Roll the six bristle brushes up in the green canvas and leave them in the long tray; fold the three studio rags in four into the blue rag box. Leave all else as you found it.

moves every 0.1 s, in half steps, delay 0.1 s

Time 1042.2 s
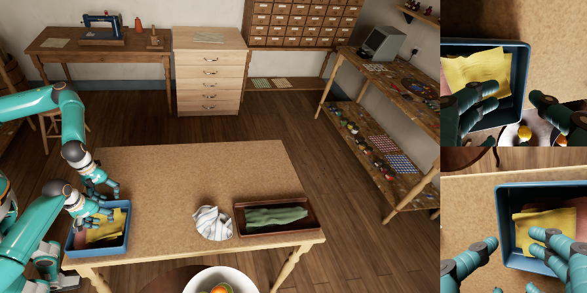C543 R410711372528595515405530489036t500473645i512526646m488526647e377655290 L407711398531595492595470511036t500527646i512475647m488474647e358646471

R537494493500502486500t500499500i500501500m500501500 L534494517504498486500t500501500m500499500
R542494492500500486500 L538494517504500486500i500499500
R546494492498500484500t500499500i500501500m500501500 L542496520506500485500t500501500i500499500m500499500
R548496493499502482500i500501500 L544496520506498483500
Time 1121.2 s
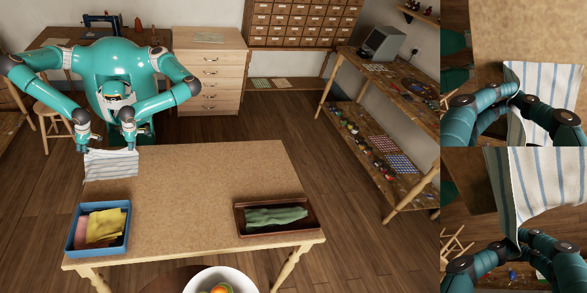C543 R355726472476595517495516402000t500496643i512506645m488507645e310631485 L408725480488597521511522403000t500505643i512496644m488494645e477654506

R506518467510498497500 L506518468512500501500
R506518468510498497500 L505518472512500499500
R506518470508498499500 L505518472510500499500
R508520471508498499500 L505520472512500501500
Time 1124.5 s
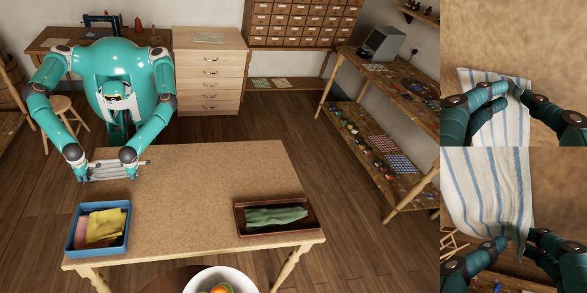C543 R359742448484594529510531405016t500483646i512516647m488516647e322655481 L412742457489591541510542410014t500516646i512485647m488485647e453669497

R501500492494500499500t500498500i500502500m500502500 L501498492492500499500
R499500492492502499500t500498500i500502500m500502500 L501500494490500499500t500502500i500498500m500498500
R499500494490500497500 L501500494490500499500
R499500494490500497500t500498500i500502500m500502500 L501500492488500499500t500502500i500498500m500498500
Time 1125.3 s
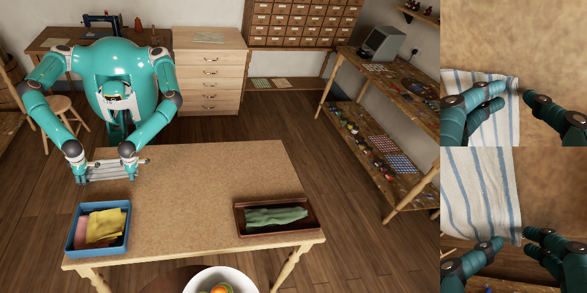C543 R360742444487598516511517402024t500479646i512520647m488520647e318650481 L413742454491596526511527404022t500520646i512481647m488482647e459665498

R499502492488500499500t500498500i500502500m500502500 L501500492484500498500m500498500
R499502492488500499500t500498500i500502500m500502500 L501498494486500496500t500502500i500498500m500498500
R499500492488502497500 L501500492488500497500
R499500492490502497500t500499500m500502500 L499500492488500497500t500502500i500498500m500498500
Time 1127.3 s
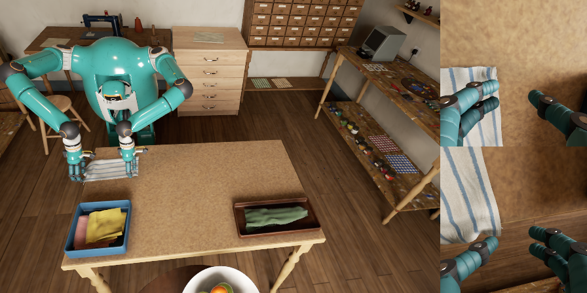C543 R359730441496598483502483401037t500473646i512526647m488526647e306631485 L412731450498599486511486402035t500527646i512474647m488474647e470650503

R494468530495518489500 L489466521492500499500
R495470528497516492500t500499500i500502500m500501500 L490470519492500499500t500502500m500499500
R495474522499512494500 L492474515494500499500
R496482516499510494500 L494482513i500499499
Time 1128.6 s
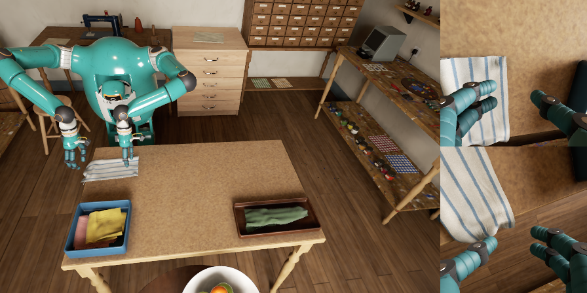C543 R358721449502598480485480403040t500471646i512528647m488527647e299624489 L409722456499598479512479403040t500529646i512472646m488473647e473645505

B498493507
B498491509
B498489510
B498488512
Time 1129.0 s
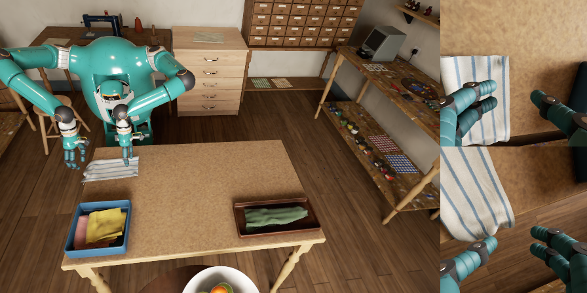C543 R357721449503598480488480403040t500471646i512528647m488527647e298624488 L409722457499598479514479403040t500529646i512472646m488473647e471645507

B498487514
B497485515
R500500502 B497483516
B496482518
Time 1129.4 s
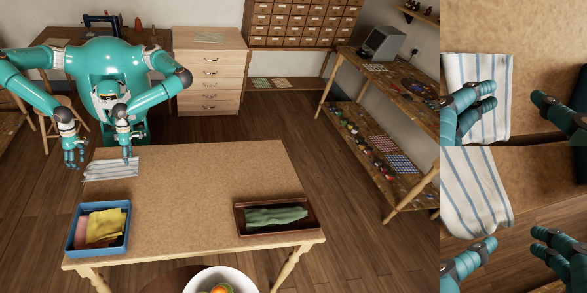C543 R356722449504598480492480402040t500471646i512528647m488527647e295624484 L407722459500598479519479404040t500529646i512472646m488473647e467645513

R498500500 B496481520
B496479521
B496477522
B496476524
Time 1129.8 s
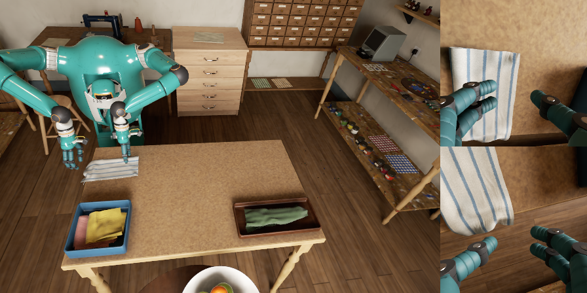C543 R355721448505598480498480402040t500471646i512528647m488527647e293624481 L406722462501598479524479405040t500529646i512472646m488473647e463645518

B496475526
B496474527
B495472528
B495471528
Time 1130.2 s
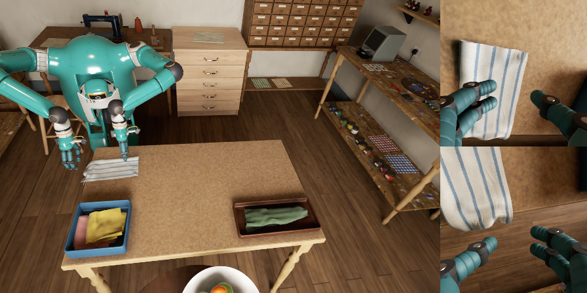C543 R354722448506598481505480402040t500471646i512528647m488527647e289624476 L403722465503598479531479407040t500529646i512472646m488473647e457645525

B495470530
B495469531
B494468532
B494467533
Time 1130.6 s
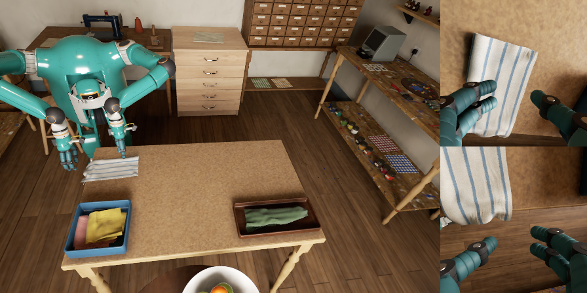C543 R352722447508598481516480403040t500471646i512528647m488527647e284624467 L399722469505598479541479411040t500529646i512472646m488473647e445645535

B494466535
B494465535
B494464536
B494463537
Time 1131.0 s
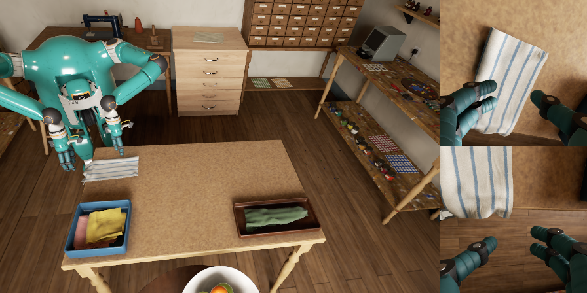C543 R351722446510598482524480405040t500471646i512528647m488527647e282624461 L396722473507598480549479415040t500529646i512472646m488473647e437645542

B494462538
B494462538
B493461539
B493461539
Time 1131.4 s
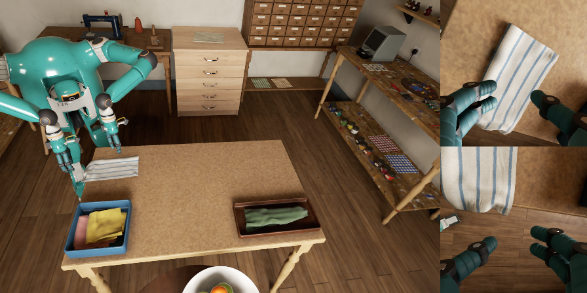C543 R349722445512598483535480409040t500471646i512528647m488527647e279624452 L391722476509598481558479421040t500529646i512472646m488473647e424645549

B493461540
B494460540
B494459540
B493458541
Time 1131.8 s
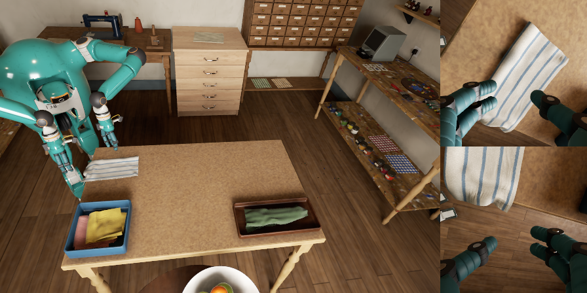C543 R348721443514598485546480413040t500471646i512528647m488527647e277624442 L385722480512598482567479429040t500529646i512472646m488473647e409645556

B493459542
B493459542
B493459541
B493458542
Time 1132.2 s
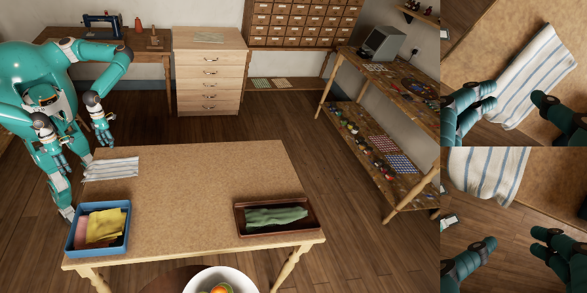C543 R346721441516598487556480420040t500471646i512528647m488527647e276624431 L379722482514598483575479438040t500529646i512472646m488473647e393645561

B494458542
B494458542
B493459541
B493459541
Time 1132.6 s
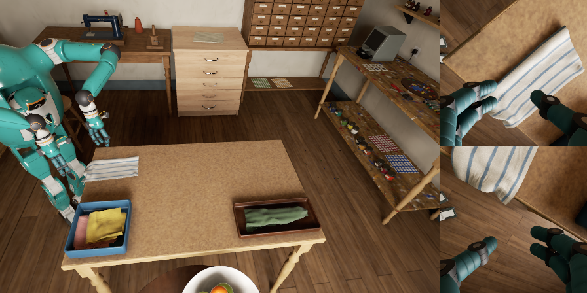C543 R345722439517598489566480428040t500471646i512528647m488527647e277624420 L372722484516598485583479448040t500529646i512472646m488473647e376645564

B493459541
B493459540
B493460540
B494461540
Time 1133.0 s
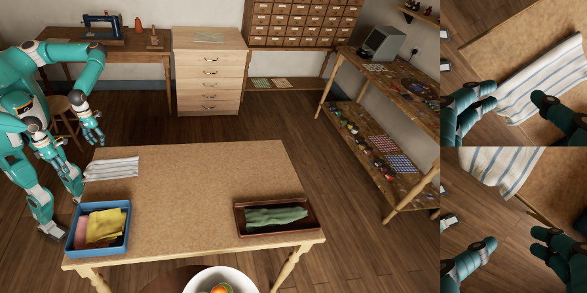C543 R344722437518598491575480436040t500471646i512528647m488527647e279624410 L365722485517598487589479459040t500529646i512472646m488473647e360645565

B494461539
B494461538
B494462538
B494463537
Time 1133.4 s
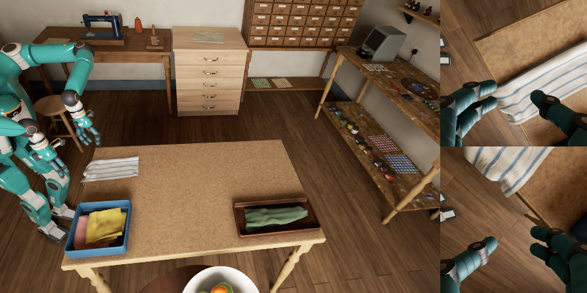C543 R344722435519598494582480446040t500471646i512528647m488527647e282624400 L359722485519598490593479469040t500529646i512472646m488473647e344645563

B493463537
B494465536
B494465535
B494466534
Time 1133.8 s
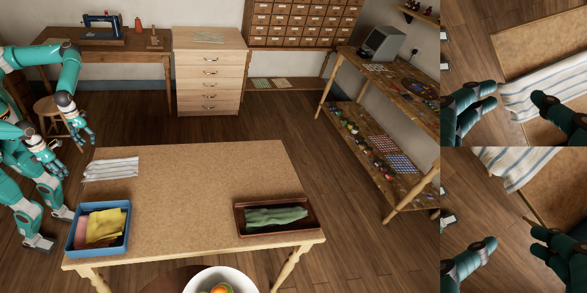C543 R343721433520598496588480456040t500471646i512528647m488527647e287624389 L352722484520598492596479481040t500529646i512472646m488473647e326645560

B494467533
B495468532
B495470531
B495471529
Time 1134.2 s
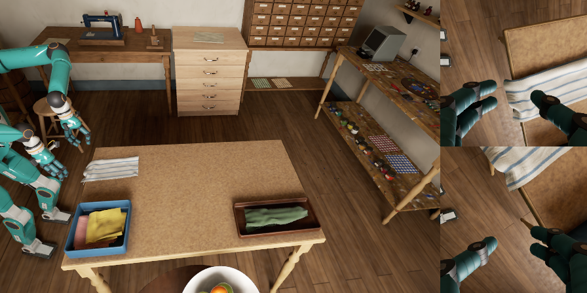C543 R343722431520598498592480465040t500471646i512528647m488527647e292624382 L347722483521598494597479490040t500529646i512472646m488473647e313645556

B495472528
B495472527
B495474526
B496475525
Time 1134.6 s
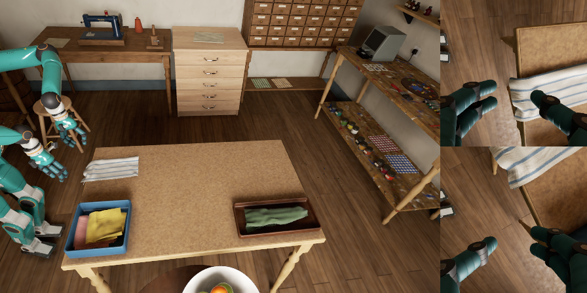C543 R343722429520598499594480472040t500471646i512528647m488527647e295624378 L344722482521598496598479498040t500529646i512472646m488473647e306645552

B496477524
B496478522
B496480520
B496481519
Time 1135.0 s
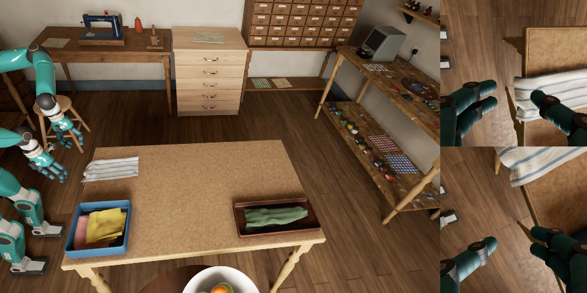C543 R343722428520598501596480478040t500471646i512528647m488527647e299624373 L340722480521598497598479504040t500529646i512472646m488473647e297645548

B497482518
B497484516
B497486515
B498487513
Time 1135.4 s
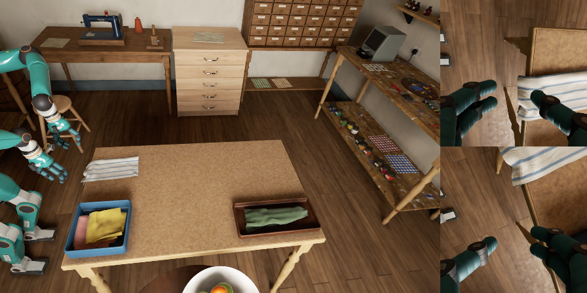C543 R344722427520598502597480483040t500471646i512528647m488527647e302624370 L338722479521598498597479509040t500529646i512472646m488473647e291645544

B498488512
B498490510
B498492508
B499493506
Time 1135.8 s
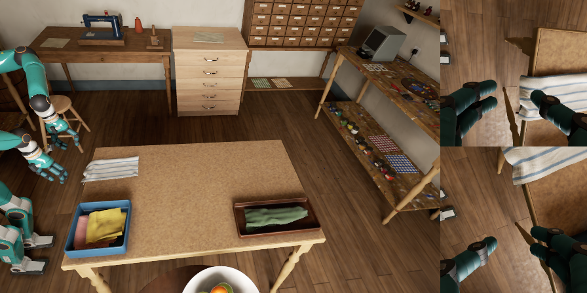C543 R344722427520598503597480487040t500471646i512528647m488527647e304624368 L336722478521598499597479513040t500529646i512472646m488473647e287645542

B499495505
B499497504
hold
hold
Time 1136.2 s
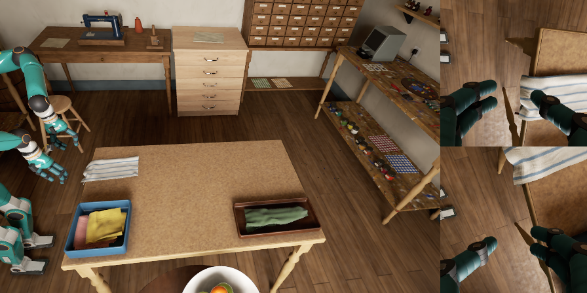C543 R344722426520598503597480488040t500471646i512528647m488527647e305624367 L335722478521598499597479514040t500529646i512472646m488473647e285645540

hold
hold
hold
R500500500502508500500t500499500m500501500 Lm500499499
R500502502504514499500 L500502500i500499500
